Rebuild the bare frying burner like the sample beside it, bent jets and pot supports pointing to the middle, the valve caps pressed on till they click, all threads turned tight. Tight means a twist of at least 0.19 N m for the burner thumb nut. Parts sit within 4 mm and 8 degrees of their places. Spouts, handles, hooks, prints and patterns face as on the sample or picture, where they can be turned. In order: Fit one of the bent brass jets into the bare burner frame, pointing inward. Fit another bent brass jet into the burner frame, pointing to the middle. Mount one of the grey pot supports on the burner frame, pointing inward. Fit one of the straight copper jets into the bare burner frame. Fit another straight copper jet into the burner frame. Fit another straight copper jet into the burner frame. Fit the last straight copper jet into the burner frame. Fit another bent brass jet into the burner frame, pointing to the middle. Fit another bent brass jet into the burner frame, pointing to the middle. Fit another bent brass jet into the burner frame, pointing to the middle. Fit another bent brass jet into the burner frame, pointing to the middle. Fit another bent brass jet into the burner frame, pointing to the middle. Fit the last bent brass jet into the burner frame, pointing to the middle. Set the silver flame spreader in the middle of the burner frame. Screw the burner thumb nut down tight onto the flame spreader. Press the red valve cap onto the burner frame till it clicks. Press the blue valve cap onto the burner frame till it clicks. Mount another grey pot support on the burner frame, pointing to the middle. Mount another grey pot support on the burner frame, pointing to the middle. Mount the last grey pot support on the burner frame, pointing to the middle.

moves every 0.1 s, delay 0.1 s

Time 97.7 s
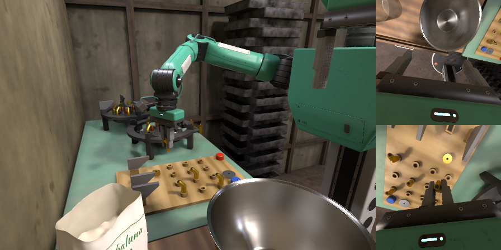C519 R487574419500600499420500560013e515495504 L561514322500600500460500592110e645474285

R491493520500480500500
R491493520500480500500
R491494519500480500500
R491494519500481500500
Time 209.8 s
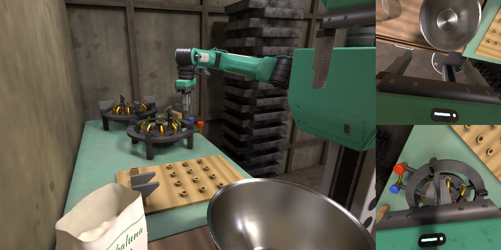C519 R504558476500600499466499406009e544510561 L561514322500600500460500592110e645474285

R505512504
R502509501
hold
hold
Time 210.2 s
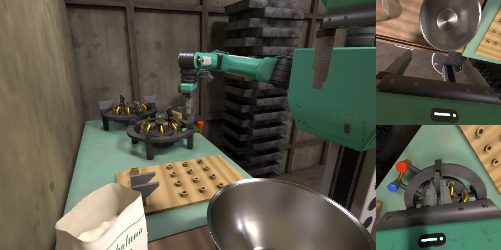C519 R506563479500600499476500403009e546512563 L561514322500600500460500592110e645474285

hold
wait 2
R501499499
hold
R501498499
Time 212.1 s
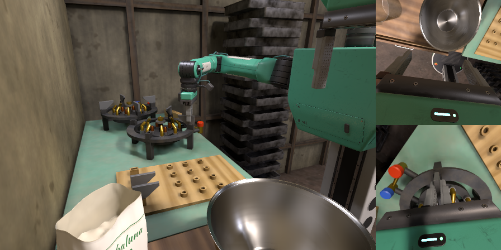C519 R506571478500600499476500403009e546515563 L561514322500600500460500592110e645474285

hold
R501500500500499500515
hold
hold
hold
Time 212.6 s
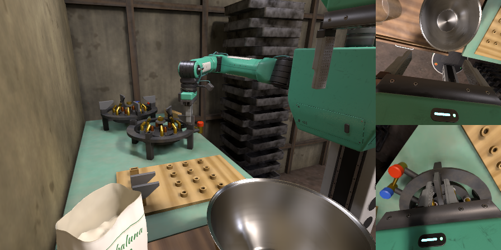C519 R506571478500600500477500403024e546515563 L561514322500600500460500592110e645474285

R501494500
R501484500e499493498
R499472496
R496462488500498500500
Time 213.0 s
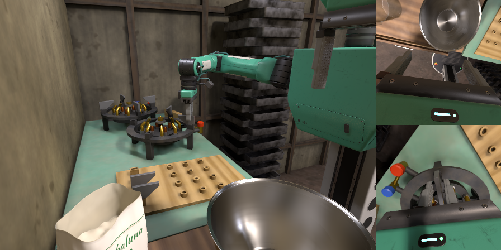C519 R506567478500600499477499403024e546514563 L561514322500600500460500592110e645474285

R490465475500495500500
R483478460500493500500
R479493451500491500506e464482456
R479503448500490500500e466485454
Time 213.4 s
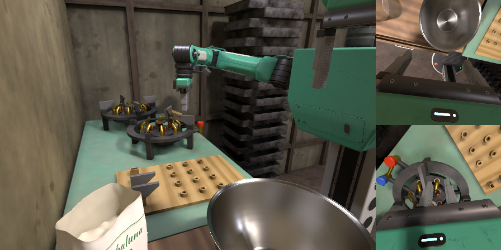C519 R501556466500600499484499401024e538507555 L561514322500600500460500592110e645474285

R479507448500490501500
R479511449500490501500
R478513450500490501500
R479514450499491501500
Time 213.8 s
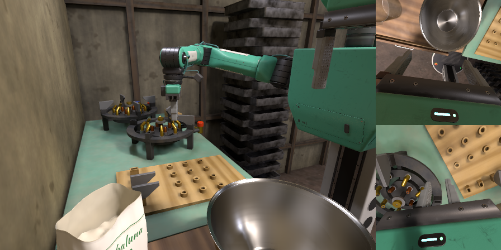C519 R491559444500600500499500400030e524503535 L561514322500600500460500592110e645474285

R479513450499491501500
R478514450500490500500e482504446
R478514450500490500500e485505445
R478515450499490501500e488507445
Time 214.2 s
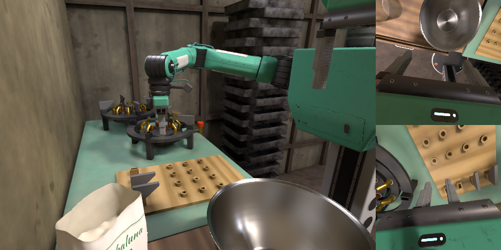C519 R482565423501600500513500401030e515504513 L561514322500600500460500592110e645474285

R479516451499491501500e491511445
R479518452500491501500
R480519455500491501500
R482522460499492501500
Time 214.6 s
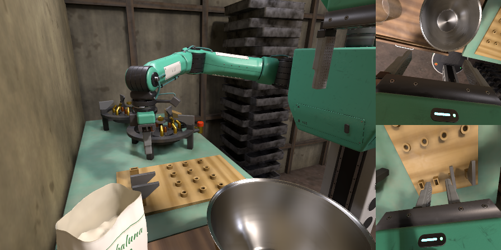C519 R473572402501600500526500403030e511508490 L561514322500600500460500592110e645474285

R487523473499494501500
R494521488
R498514499
hold
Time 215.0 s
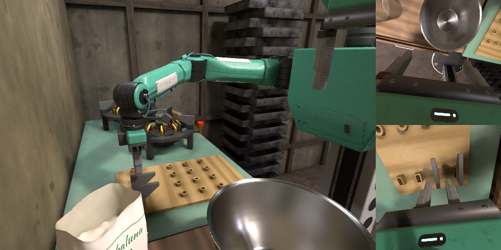C519 R468581391500600500533500405030e511514475 L561514322500600500460500592110e645474285

R500500502
hold
hold
hold
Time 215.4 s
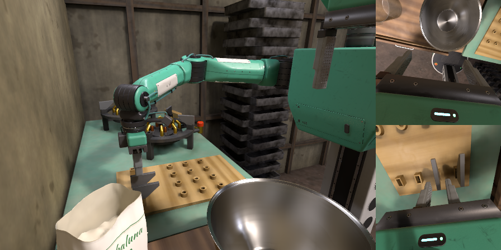C519 R468582392500600499532499405030e511515475 L561514322500600500460500592110e645474285

hold
R500500503
hold
hold
hold
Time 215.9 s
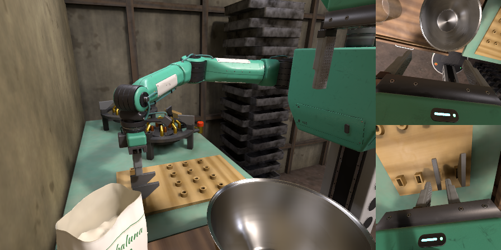C519 R468583392500600499532499405030e511515475 L561514322500600500460500592110e645474285

R501506501
R501513501
R501517501
R501517502
R501513502
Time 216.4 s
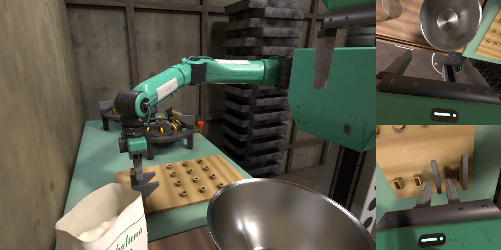C519 R468587392500600499532499405030e511518475 L561514322500600500460500592110e645474285

R501508501
R501503501
hold
hold
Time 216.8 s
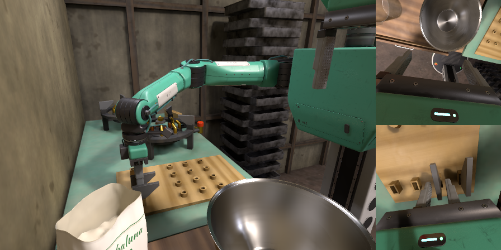C519 R468591392500600499532499405030e510520474 L561514322500600500460500592110e645474285

R501499501500500500470
hold
hold
hold
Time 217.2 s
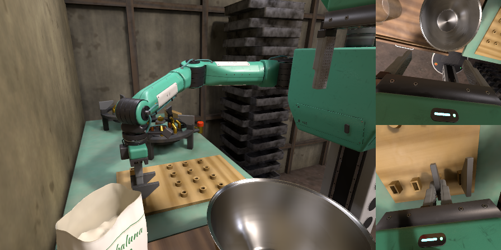C519 R468592392500600499532500405009e510520474 L561514322500600500460500592110e645474285

hold
hold
R500487501
R500475501
R500463501
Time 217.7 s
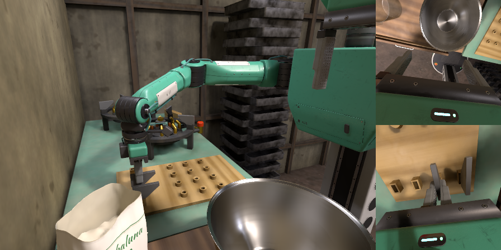C519 R468589392500600500532500405009e510520475 L561514322500600500460500592110e645474285

R500459505500501500500
R496463519500503500500
R492472535500506500500
R488480549500508500500e500487538
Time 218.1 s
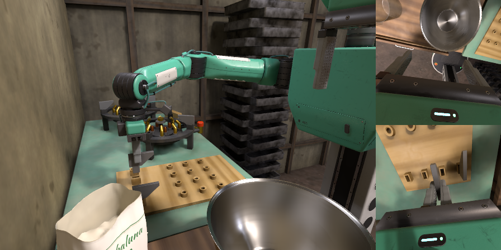C519 R467574397500600500530500405009e511512478 L561514322500600500460500592110e645474285

R486483555500508500500
R486486557500509500500
R487488557500509499500
R486488557500509500500
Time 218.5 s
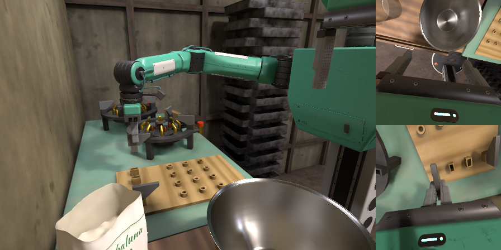C519 R461568420500600499517499401009e511508496 L561514322500600500460500592110e645474285

R486488556500509500500
R487488556500509500500
R487489556500509500500
R486489556501509500500e510498529
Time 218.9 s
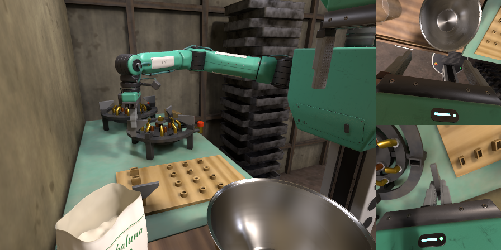C519 R455563443500600499504499400009e515507514 L561514322500600500460500592110e645474285

R486488557501509500500e510496526
R486488556500509500500e511496525
R487490556500509500500
R487491557500509500500
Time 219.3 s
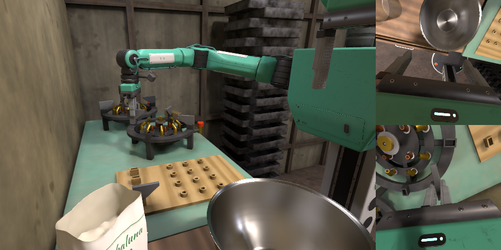C519 R448559467500600499491499400009e520506527 L561514322500600500460500592110e645474285

R487493556500509500500
R488496551500508500500
R490501543501507500500
R494508526
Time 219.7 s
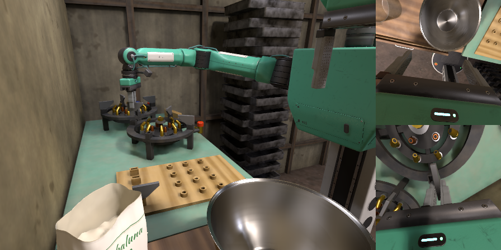C519 R443558490500600499479499402009e524507536 L561514322500600500460500592110e645474285

R498512511
R501509501500501501500
hold
R502498499500500500500
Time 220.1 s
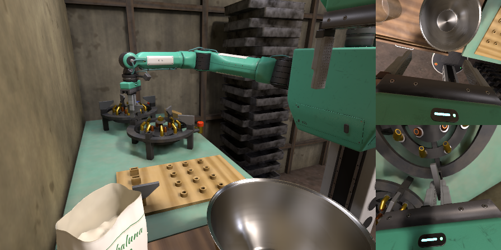C519 R442562494500600499476499403009e525509538 L561514322500600500460500592110e645474285

hold
hold
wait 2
R502497499
R502497498
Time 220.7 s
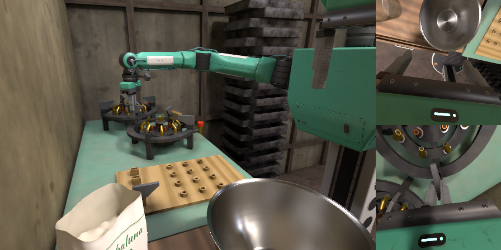C519 R442562494500600499476499403009e525509538 L561514322500600500460500592110e645474285

hold
hold
hold
R502502500
R502506500
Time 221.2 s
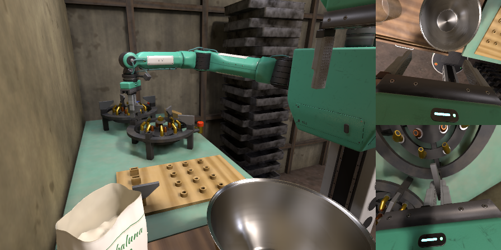C519 R442562494500600499476499403009e525509538 L561514322500600500460500592110e645474285

R502508501
R501507500
R501508500
R501509500
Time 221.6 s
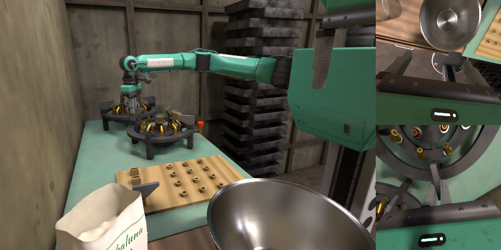C519 R442566494500600499476499403009e525510538 L561514322500600500460500592110e645474285

R502510500
R502509500
R502505500
hold
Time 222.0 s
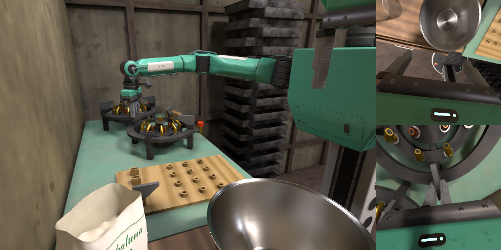C519 R442571494500600499476499403009e525512539 L561514322500600500460500592110e645474285

R501499500
hold
R501500500500500500515
hold
hold
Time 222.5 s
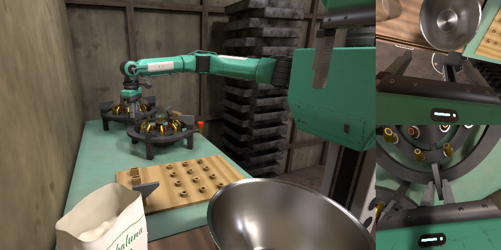C519 R442571494500600499476499403024e525512539 L561514322500600500460500592110e645474285

hold
R501496500
R501488500e500492497
R502479498500501500500e499490496
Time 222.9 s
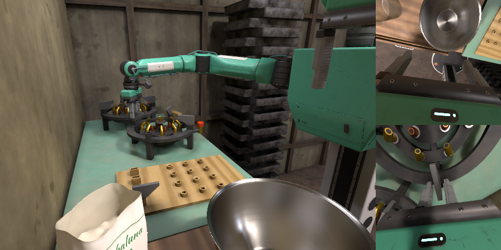C519 R442570494500600499476499403024e525513539 L561514322500600500460500592110e645474285

R503467492500505500500e499488494
R506460483500511500500e498485491
R510467464500522501500
R515481447501533501506
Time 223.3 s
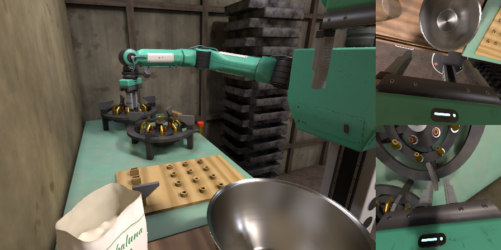C519 R443557489499600499465499406024e525507537 L561514322500600500460500592110e645474285

R518495439501538500500
R518503438500540500500
R518509438499540500500e487497469
R518511439499540500500e487497466
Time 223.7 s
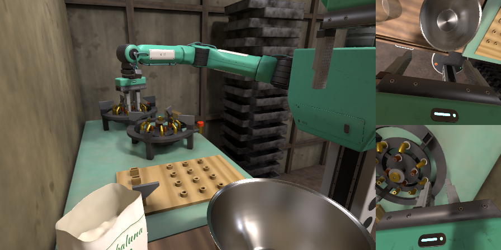C519 R450556464499600500421500439030e520504528 L561514322500600500460500592110e645474285

R518512439499540500500e487499463
R518513438500541500500e488499459
R517512438500541501500
R518512438500540501500
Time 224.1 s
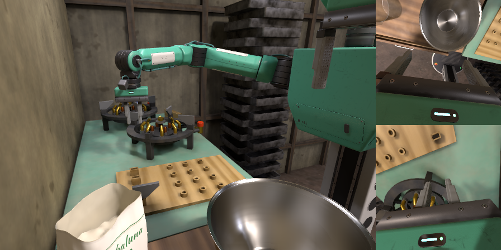C519 R457561438500600500400500492030e515502513 L561514322500600500460500592110e645474285

R518512439499540500500
R518512439499540500500
R517512439499540501500e497501447
R517513440499540501500
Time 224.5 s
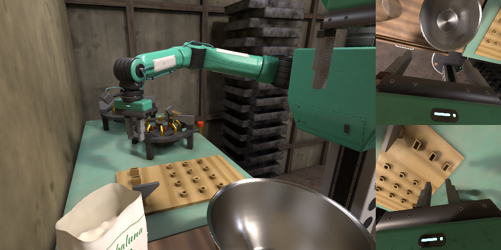C519 R464567412500600500412500548030e512503494 L561514322500600500460500592110e645474285

R517515440499540501500
R517517442499538500500
R515519450499533500500
R511521462500526501500
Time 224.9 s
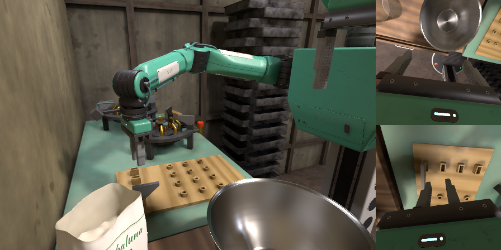C519 R470574386500600499451501587030e512505472 L561514322500600500460500592110e645474285

R506520480500515501500
R503516494
R501509502499501500500
hold
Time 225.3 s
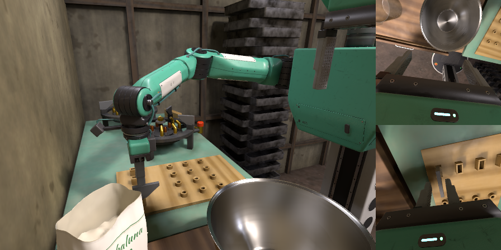C519 R472582378500600500468500595030e514510461 L561514322500600500460500592110e645474285

hold
hold
hold
R500499501
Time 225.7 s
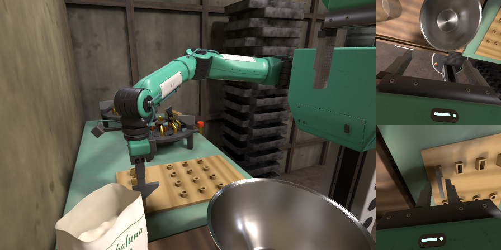C519 R472582378500600499469501595030e514510461 L561514322500600500460500592110e645474285

R500503501
R500510502
R499516502
R499518502
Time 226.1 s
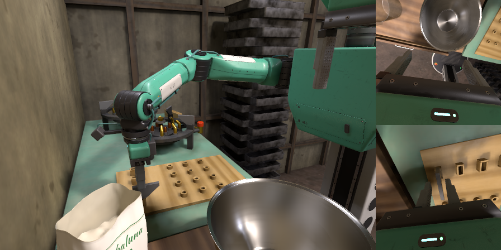C519 R472585378500600499468501595030e514511461 L561514322500600500460500592110e645474285

R500515501
R501511501
R501506501
hold
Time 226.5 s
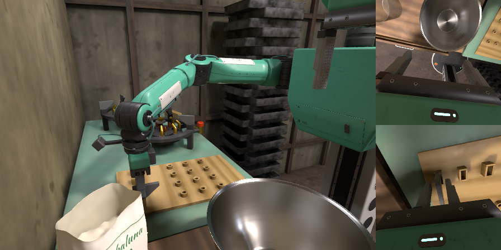C519 R472591378500600499469501595030e514515460 L561514322500600500460500592110e645474285

hold
R501498501500500500470
hold
hold
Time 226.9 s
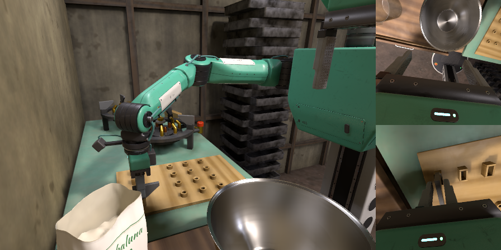C519 R472591378500600500469500595012e514516460 L561514322500600500460500592110e645474285

hold
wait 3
R501499502
R501500503
hold
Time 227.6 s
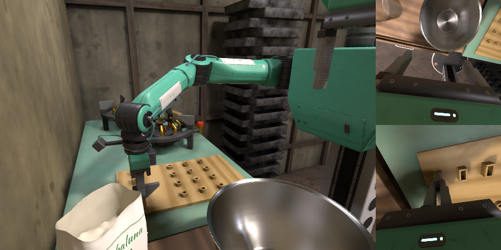C519 R472591378500600499469501595009e514516460 L561514322500600500460500592110e645474285

hold
hold
R500487502
R500474502
R500461502
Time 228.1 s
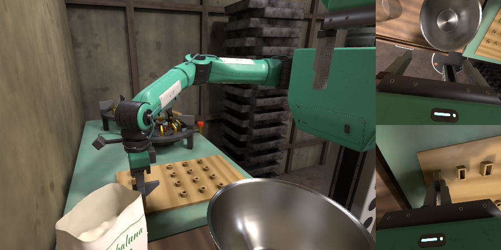C519 R472589379500600499468501595009e513515461 L561514322500600500460500592110e645474285

R501459506500498500500
R499463521500492500500
R497471538500486500500e496481535
R496477549500482500500
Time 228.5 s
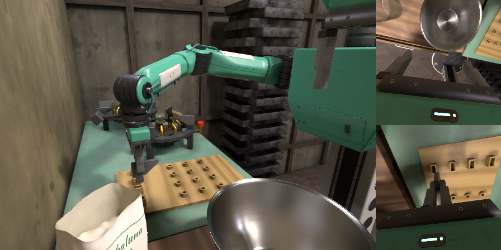C519 R471574384500600500461500592009e513507465 L561514322500600500460500592110e645474285

R497481553500481500500
R497484554500480500500
R496484554500480499500
R496485553500480499500
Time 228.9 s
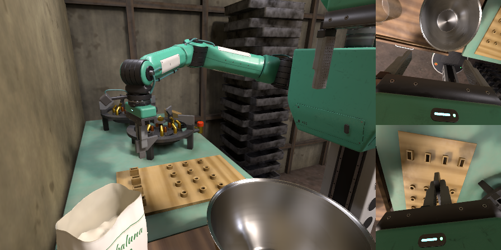C519 R470566406499600499437500578009e512501487 L561514322500600500460500592110e645474285

R496486553501480500500
R497487553501480500500
R497487553500480500500e509498542
R497489553500480500500e510499540
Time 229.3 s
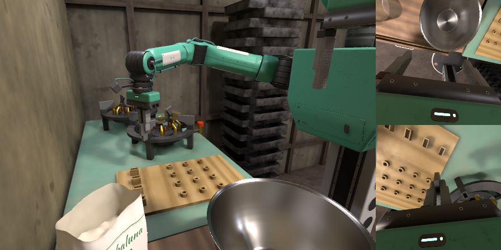C519 R468561428500600499417500556009e514499507 L561514322500600500460500592110e645474285

R497490552500480500500e511502538
R497494550500481499500e512503535
R497498543501484499500e510505527
R499506528501489500500
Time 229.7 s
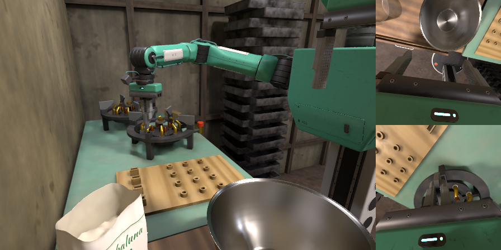C519 R466558449500600499405500531009e520500525 L561514322500600500460500592110e645474285

R500513512
R501510502500499500500
hold
hold
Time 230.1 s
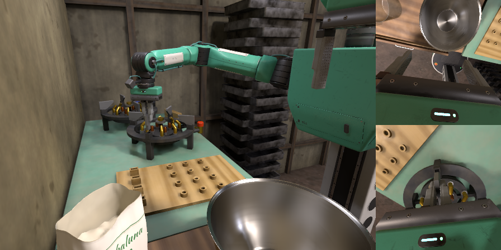C519 R466562454500600499403500524009e522502530 L561514322500600500460500592110e645474285

hold
R501498501
hold
R501501500
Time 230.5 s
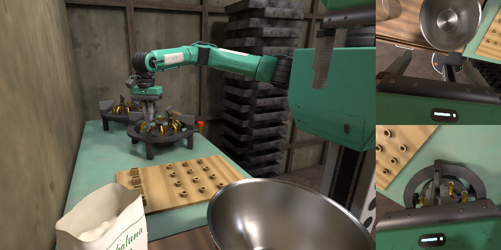C519 R466562454500600499403500524009e522502530 L561514322500600500460500592110e645474285

R501504499
R501507499
R501507500
R501508500
